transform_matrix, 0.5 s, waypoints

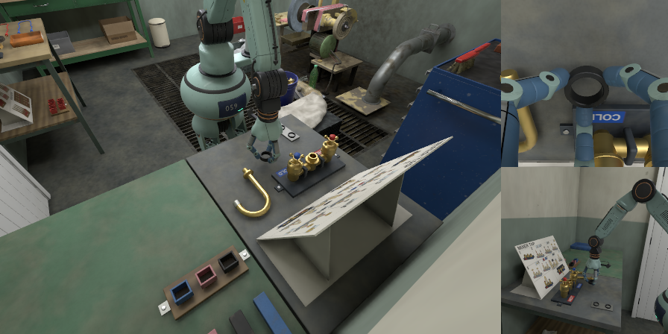R 468 -104 48, 1 0 -100, 50 87 0, 36, tips 0 -24 147, 24 14 146, -22 13 146. Base. Camera 919 -479 600, -57 39 -72, 57 82 0
matrix: -0.866 0.500 0.006 0.468 0.500 0.866 -0.003 -0.104 -0.006 0.001 -1.000 0.048; gripper: 0.036; thumb: 0.000 -0.024 0.147; index: 0.024 0.014 0.146; middle: -0.022 0.013 0.146
base: 0.000 0.000 0.000

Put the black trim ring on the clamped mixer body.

matrix: -0.866 0.500 0.005 0.541 0.500 0.866 -0.003 -0.038 -0.006 0.000 -1.000 0.136; gripper: 0.021; thumb: 0.000 -0.018 0.145; index: 0.016 0.009 0.143; middle: -0.015 0.008 0.143
